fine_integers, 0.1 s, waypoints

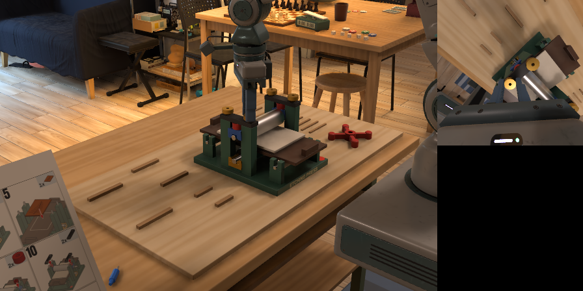R 473 78 175, -1 1 -100, 77 -64 -1, 25. Base. Camera -226 935 615, 61 -67 -42, -74 -67 -2
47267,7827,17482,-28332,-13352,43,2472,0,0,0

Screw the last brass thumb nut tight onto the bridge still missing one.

47312,7706,17466,-29246,-11206,30,36,27,0,-7
